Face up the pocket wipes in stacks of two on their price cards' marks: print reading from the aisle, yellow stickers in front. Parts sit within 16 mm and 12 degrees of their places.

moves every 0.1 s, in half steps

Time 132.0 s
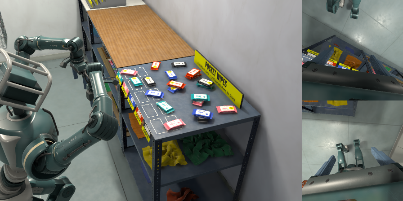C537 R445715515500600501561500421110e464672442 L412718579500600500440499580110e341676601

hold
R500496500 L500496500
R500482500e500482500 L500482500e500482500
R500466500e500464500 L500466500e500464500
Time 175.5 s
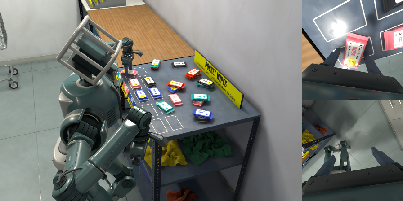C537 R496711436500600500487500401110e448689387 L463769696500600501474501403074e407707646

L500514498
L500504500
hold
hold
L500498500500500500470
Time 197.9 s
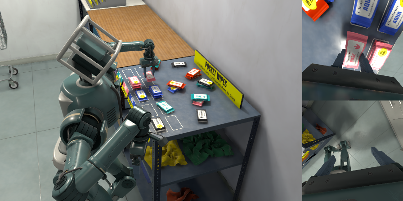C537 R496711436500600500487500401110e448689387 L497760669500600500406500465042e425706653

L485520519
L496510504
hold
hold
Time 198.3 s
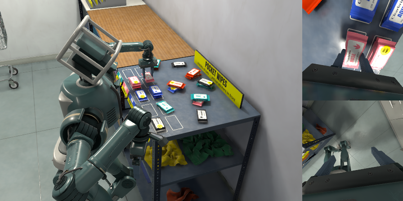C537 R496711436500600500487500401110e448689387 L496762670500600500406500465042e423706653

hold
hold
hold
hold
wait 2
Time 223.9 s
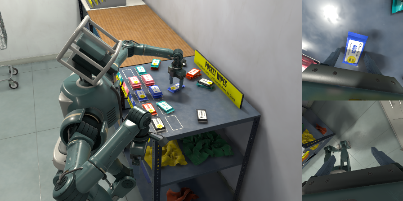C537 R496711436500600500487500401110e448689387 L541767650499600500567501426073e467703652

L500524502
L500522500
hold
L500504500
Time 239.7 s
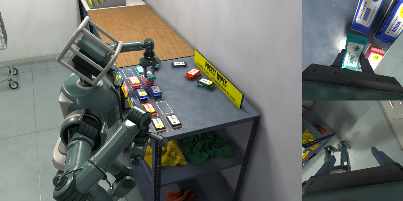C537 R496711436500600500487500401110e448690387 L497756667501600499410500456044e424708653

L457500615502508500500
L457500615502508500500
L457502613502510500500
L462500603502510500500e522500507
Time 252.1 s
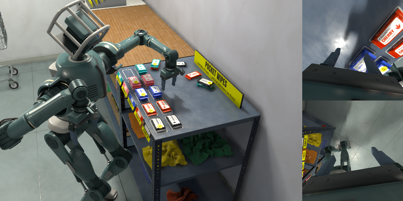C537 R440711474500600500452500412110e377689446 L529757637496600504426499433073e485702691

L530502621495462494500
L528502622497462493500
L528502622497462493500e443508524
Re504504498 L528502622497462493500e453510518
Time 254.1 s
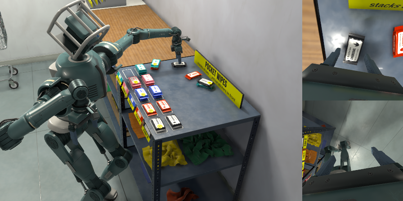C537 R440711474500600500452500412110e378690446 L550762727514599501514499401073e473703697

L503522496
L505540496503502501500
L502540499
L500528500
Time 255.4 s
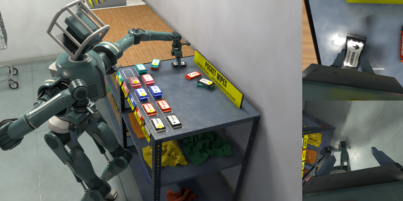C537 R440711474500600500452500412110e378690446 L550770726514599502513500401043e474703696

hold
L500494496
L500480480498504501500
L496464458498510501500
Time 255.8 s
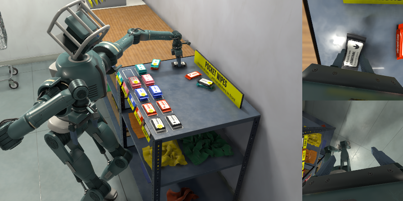C537 R440711474500600500452500412110e378690446 L550767723513599501511500401043e473703697

Re500500500 L492444422500520500500e460506514
L489434391499528498500e458510515
L486452372498530501500e469506510
L487480367498532501500e485500505
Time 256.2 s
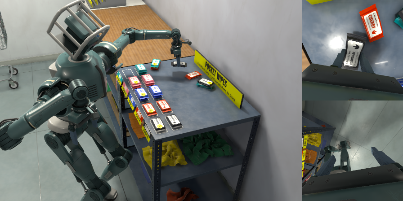C537 R440711474500600500452500412110e378689446 L547755699514599499491500400043e465704700

L487496369498532501500e498498501
L487500369498532501500e507500497
L486500365498534501500e519500493
L486500365498534501500
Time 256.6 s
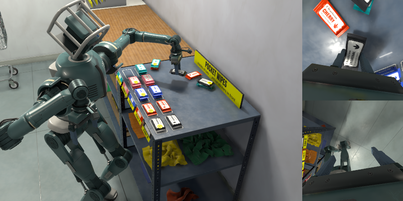C537 R440711474500600500452500412110e377689446 L545755671514599495467500406043e466704699

L487500367498532501500
L487500369498532501500
L487500367500532500500
L487500367500532500500
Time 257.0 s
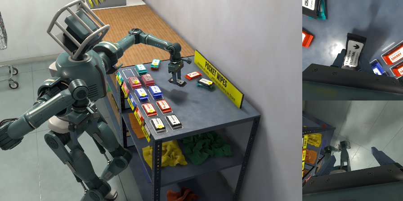C537 R440711474500600500452500412110e377689446 L542755642512599493445501416043e476702696

L488500371498532501500
L486500372498532501500
L487498369500532500500
L487498369500532500500e579486432
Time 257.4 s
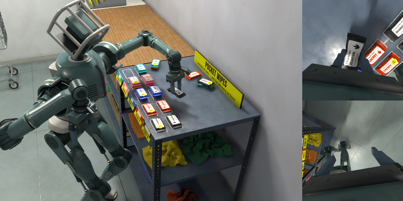C537 R440711474500600500452500412110e377689446 L539755614510599490427500432043e493701685

L487500369500532500500e577482424
L486498372500532500500
L486498372500532500500
L487498374498530501500
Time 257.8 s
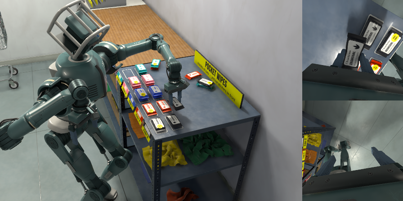C537 R440711474500600500452500412110e377689446 L536755585507599488412500452043e509698666

L488500384497528499500
L491502405499524498500e534494418
L495504443499514498500
L500504476500506500500
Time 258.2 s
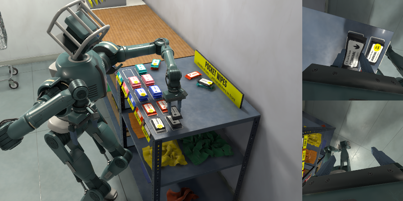C537 R440711474500600500452500412110e377689446 L534756568505599487406500465043e517697649

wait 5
L500500500
hold
hold
hold
hold
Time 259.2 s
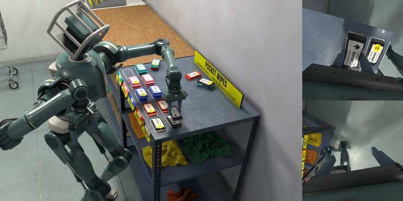C537 R440711474500600500452500412110e377689446 L535756568505599487406500465043e517697648

hold
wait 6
L498526501
L497550499497500499500
L497548499
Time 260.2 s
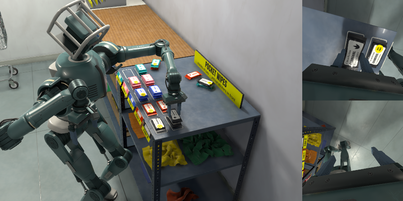C537 R440711474500600500452500412110e377689446 L534761568505599487406500465043e517700649

L500530500
L498514501
L500504500
hold
hold
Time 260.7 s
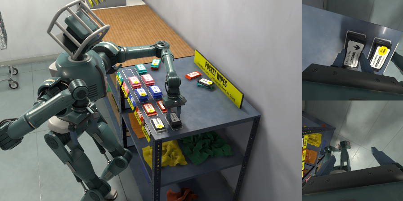C537 R440711474500600500452500412110e377689446 L534765568505599486406500465043e517702649

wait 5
L500498500500500500530
hold
L500498500
L500494500
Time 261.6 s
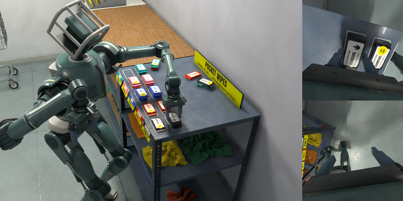C537 R440711474500600500452500412110e377689446 L534765568505599486406500465060e517702649

L500480500
L502466504
L507466525503508501500
L516474552504518503500
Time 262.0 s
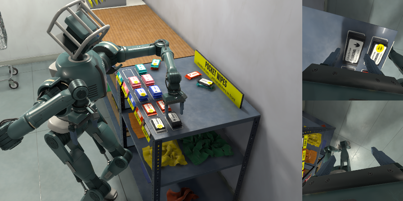C537 R440711474500600500452500412110e377689446 L534760569505599486406500466073e517699651

L528486584505526502500
L535496607507532501500
L536500620507536501500e462496571
L537500622509538500500
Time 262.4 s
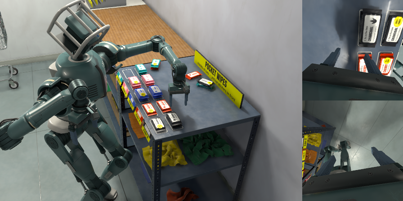C537 R440711474500600500452500412110e377689446 L541757588501599490401500486073e510699665

L539500621509538500500
L538500619509538500500
L537500617508538498500
L538500619508538498500
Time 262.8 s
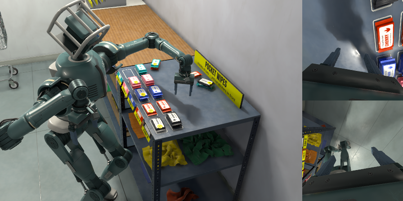C537 R440711474500600500452500412110e377689446 L550757618499600497402500518073e501700677

L538500619510538498500
L539500621509538496500
L537500622509538496500
L538500619509538496500
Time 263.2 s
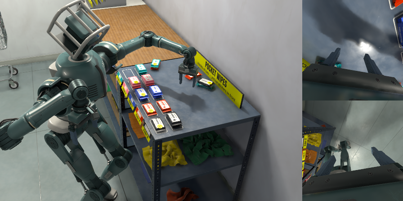C537 R440711474500600500452500412110e377689446 L558757645501600503411500545073e495701683

L539500616508538494500
L538500619506538495500
L539498621506540495500
L537500617507538492500
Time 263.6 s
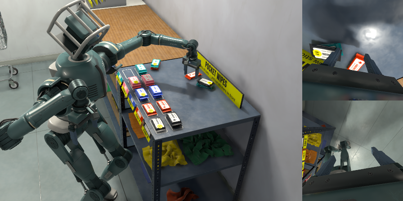C537 R440711474500600500452500412110e377689446 L566757671505600506427500568073e491701686

Re500502500 L533508604507534492500e498496501
L528514588506528495500
L520514552503518496500
L508514523
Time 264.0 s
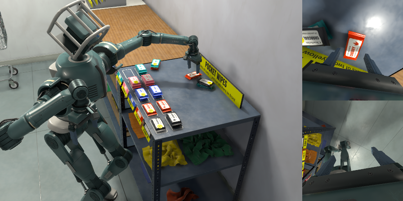C537 R440711474500600500452500412110e378690446 L572760689510599508442500582073e492701686

L503508505502502499500
hold
hold
hold
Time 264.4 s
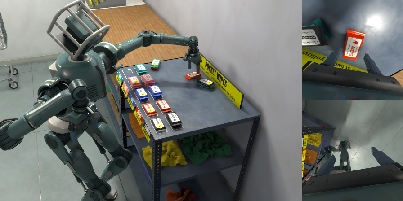C537 R440711474500600500452500412110e378690446 L572761690511599508443499582073e492701686

L503524496499500498500
L504548494
L502548495
L499530498
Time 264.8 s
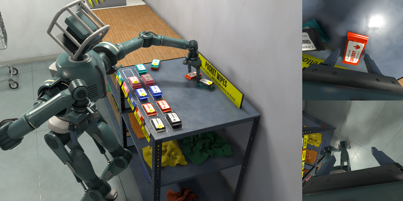C537 R440711474500600500452500412110e378690446 L573768689511599508443500582073e492703685

L498512501
hold
L500500500
hold
L500500500500502500470
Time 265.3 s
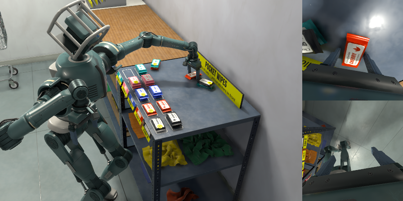C537 R440711474500600500452500412110e378690446 L573770689512599508443500582073e492703685

L500498500
hold
L500498500
L500498500
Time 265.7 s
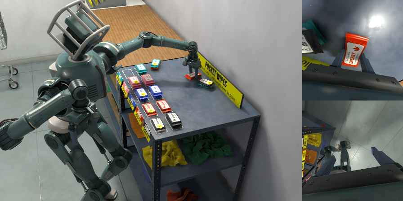C537 R440711474500600500452500412110e378690446 L573770689512599508444500583044e492703685

L500496500
L499494498500498500500
L491480485500492500500
L479462464500484500500
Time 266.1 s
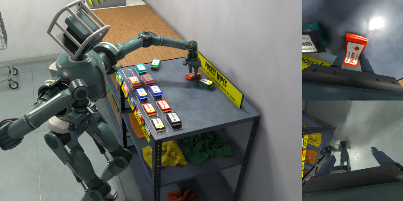C537 R440711474500600500452500412110e378690446 L571766687511599509440500580044e491703686

L460444433498472501500
L444434405498460501500
L434454392500452500500
L432480388498450501500
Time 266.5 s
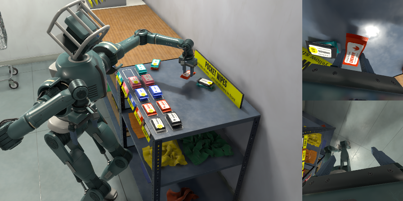C537 R440711474500600500452500412110e378689446 L559755666509599512419501558044e486701690

L432496388499452503500
L432500388499452503500
L431502386499450503500e522494481
L431502386499450503500e532488474
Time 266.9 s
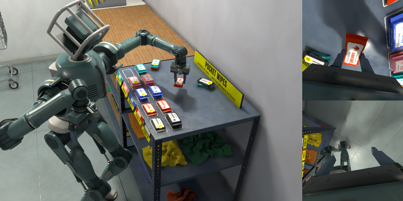C537 R440711474500600500452500412110e378689446 L545755642504599514403501525044e488701688

L431500386499450503500
L431500386498450501500
L431500386498450501500
L433502390499452503500
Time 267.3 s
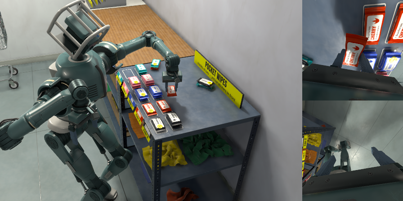C537 R440711474500600500452500412110e378689446 L532755621500599514400501493044e498699680

L439502398499456503500
L450502417498462501500e540488448
L467504449498476501500e525492464
L488504479
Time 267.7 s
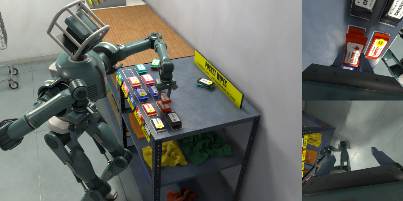C537 R440711474500600500452500412110e378690446 L521755603496599513406501467044e507698669

L497504495498498501500
hold
L500500500
hold
L500504500
